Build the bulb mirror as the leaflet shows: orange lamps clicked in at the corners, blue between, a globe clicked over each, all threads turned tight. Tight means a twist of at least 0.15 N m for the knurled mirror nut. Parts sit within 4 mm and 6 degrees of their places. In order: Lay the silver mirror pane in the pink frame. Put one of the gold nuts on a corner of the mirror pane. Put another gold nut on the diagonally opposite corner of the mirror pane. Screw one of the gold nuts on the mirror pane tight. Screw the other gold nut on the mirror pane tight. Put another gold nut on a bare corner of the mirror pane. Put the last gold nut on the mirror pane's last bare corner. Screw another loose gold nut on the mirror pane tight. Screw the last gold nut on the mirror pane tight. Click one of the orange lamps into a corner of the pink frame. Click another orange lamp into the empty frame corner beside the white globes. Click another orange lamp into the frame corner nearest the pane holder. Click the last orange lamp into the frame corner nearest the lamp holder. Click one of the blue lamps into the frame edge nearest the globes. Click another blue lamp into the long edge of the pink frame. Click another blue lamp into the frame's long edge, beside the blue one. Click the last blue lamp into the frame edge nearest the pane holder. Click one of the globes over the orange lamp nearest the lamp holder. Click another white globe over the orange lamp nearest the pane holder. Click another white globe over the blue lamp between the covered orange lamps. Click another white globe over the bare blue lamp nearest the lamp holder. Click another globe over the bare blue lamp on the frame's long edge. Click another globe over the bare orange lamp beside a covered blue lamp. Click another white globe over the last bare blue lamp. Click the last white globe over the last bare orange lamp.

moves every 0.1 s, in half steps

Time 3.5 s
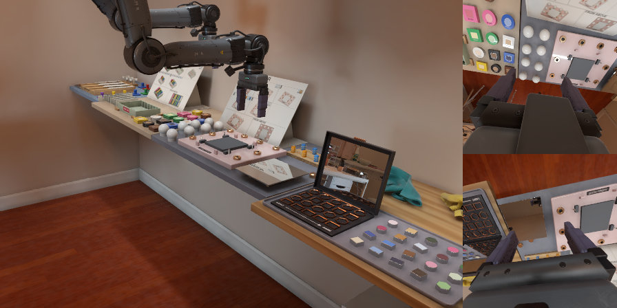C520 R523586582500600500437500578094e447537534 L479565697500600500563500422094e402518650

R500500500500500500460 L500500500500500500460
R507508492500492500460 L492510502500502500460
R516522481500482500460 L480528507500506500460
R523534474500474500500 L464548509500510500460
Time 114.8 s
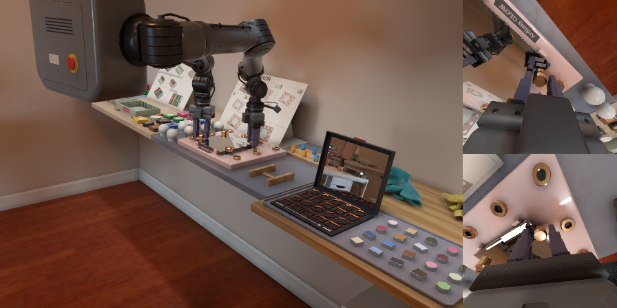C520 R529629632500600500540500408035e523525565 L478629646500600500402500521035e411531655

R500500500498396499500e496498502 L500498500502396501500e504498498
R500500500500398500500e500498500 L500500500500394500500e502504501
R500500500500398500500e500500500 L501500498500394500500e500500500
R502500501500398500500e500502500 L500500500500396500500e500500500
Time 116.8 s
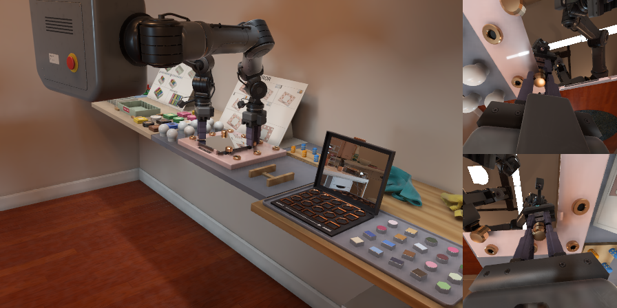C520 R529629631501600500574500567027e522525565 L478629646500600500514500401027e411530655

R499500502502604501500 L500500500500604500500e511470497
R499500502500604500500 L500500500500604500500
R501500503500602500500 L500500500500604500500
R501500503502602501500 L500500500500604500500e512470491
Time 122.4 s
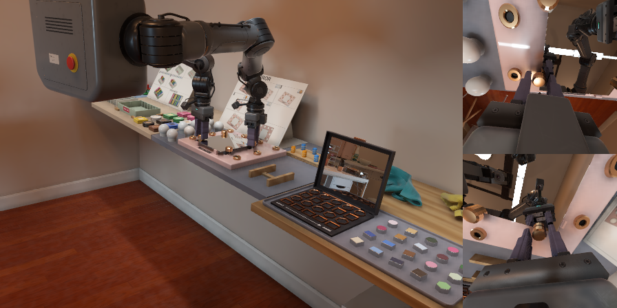C520 R529629632500600500535500594035e522524566 L478629646500600500558500419035e410532655

R500500500500456500500 L499500502499456502500
R498500499500424500486 L500500500499424502486
R500500500500448500500 L501502498500446500500
R500500500500494500500 L502500501501494498500
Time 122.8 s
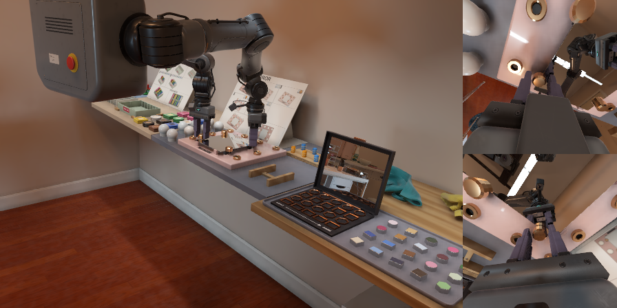C520 R529629632500600500500500600030e521521566 L478629646500600500584500445035e410535655

R499498502500546500500 L499500502500546500500e507482500
R499500502500586500500 L500500500500586500500
R499500502500602500500 L500500500500602500500
R499500502500604500493 L500500500500606500500
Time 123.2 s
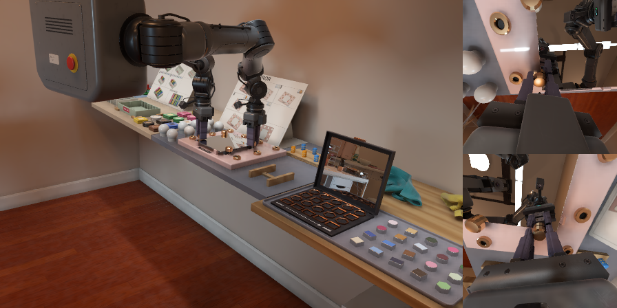C520 R529629631500600500559500580027e522526565 L478629646500600500534500406027e411531655

R499500502502604501500 L500500500500604500493e509472496
R499500502502604501504 L500500500500604500504
R499500502502602501500 L500500500500604500500e511470497
R501500503500602500500 L500500500500604500500
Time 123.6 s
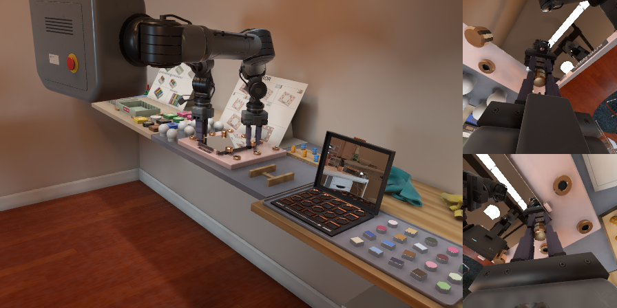C520 R529629631500600500599500514027e524531564 L478629646500600500455500411027e413525654

R501500503500604500500 L500500500500604500500
R501500503503604499500e504512493 L502500501500604500500e513468487
R501500503503602499500 L502500501500606500500
R501500503500602500500e499502502 L501500503500604500500e507484497
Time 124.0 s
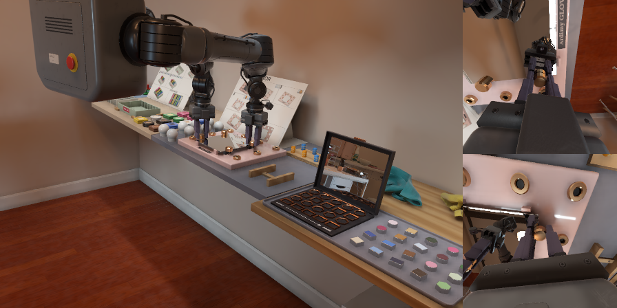C520 R529629631500600500579500438027e524535563 L478629646500600500404500472027e416518652

R501500503500604500500e497496501 L501498503500604500500
R501500503500602500500e500498500 L501498503500604500500e501496503
R502500501500602500500e501498498 L502498501501604498500e496508507
R502500501500604500500e501498498 L502498501501604498500e499500502
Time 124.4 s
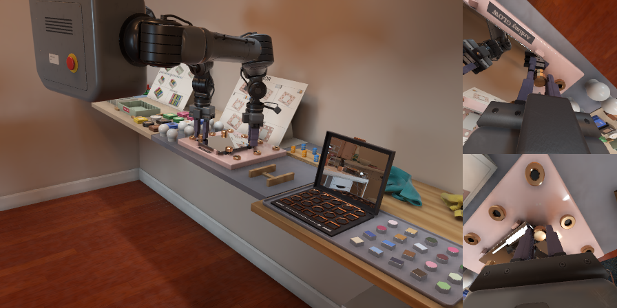C520 R529629632500600500520500402027e524534563 L477629646500600500409500541027e416518652

R502500501501604498500 L502500501500604500500e500496500
R502500501501602498500e501502498 L502500501498606499500e496502502
R502500501500602500500e500494500 L502500501498604499500e501502503
R502500501500604500500 L502498501500604500500e500498500
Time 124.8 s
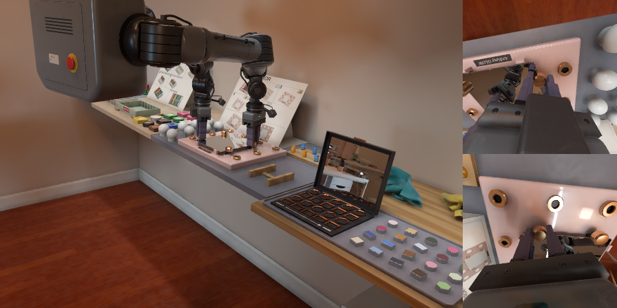C520 R529629632500600500436500423027e524534563 L477629646500600500476500597027e416518651

R502500501500604500500e499498497 L502498501500604500500e498502503
R500500500502602501500 L502498501498604499500
R500500500500602500500e501502498 L502498501498604499500e500496500
R500500500500604500500e499494502 L502498501500606500500e496506502
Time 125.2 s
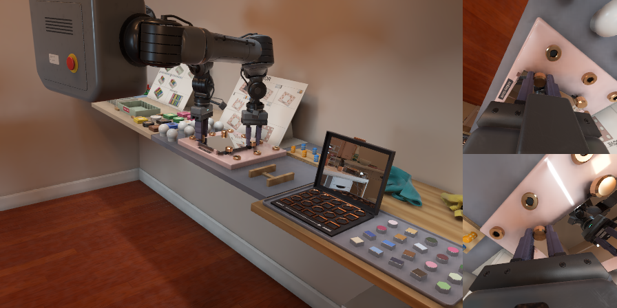C520 R529629632500600500402500482027e524535563 L477629646500600500545500589027e416517651

R500500500500602500500e499498502 L502498501500604500500e501500498
R500500500500602500500e500502500 L502498501498604499500e503496499
R500500500500604500500 L502498501498606499500
R500500500500596500510 L502498501500596500510
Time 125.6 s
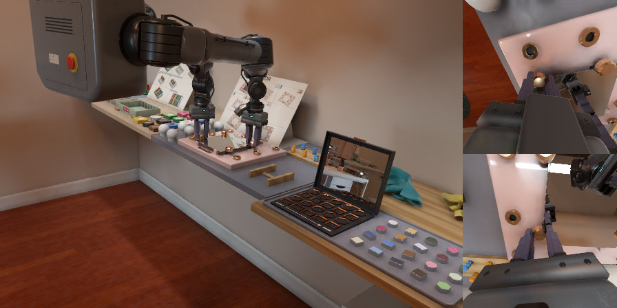C520 R529629632500600500424500566027e524536563 L477629646500600499598500520027e417516651

R500500500500554500508 L502498501501556498508
R500500500500506500500 L502498501500508500500
R499498502500454500500e499474502 L500500500500454500500
R500498500500414500500 L498502499500412500500
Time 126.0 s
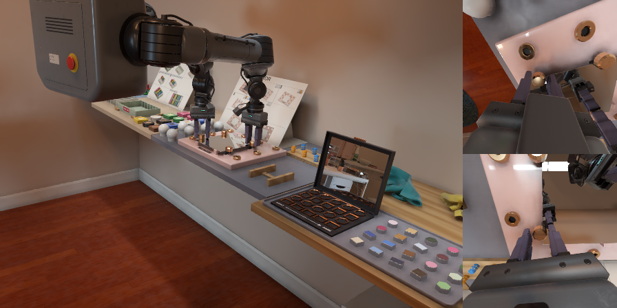C520 R529629632501600500418500558035e524535563 L478629646500600500596500529035e417515650

R500500500500400500500e499468506 L497500501500396500500
R500502500500398500500 L500500500500396500500
R500498500500396500500 L500500500500396500500
R500498500500396500500 L500500500500396500500
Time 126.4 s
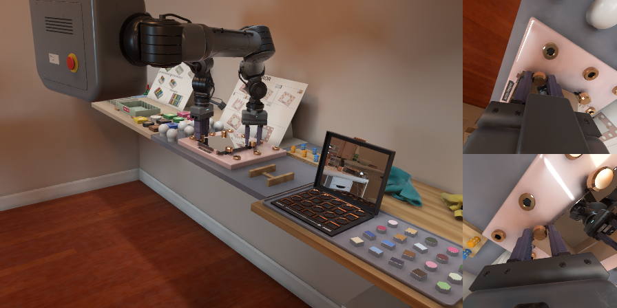C520 R529629632500600500402500481035e523529564 L478629646500600500545500589035e414522653

R500500500500398500500 L500500500499396502500
R500500500500398500500 L500502500499396502500
R500500500498398499500 L500500500502396501500
R500500500498398499500e497494505 L500500500502396501500
